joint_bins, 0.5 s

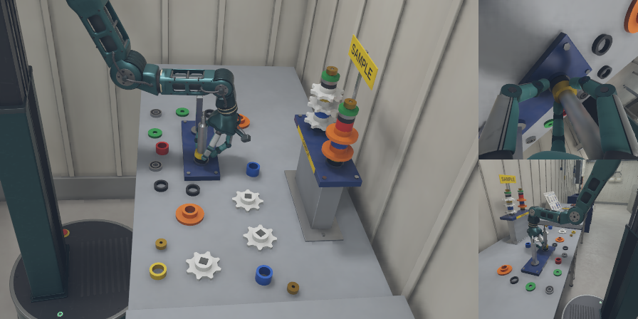R joints 15 17 77 6 -81 156, 429 -111 57, -42 -6 -90, -90 -12 43, 40, tips 0 -25 153, 26 15 153, -26 15 153. Torso joints 792. Base. Camera 158 -1297 995, 24 75 -62, 97 -24 9

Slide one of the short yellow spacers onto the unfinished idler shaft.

128 127 135 128 124 128 79 128 125 128 136 132 130 117 134 131 128 128 128 128
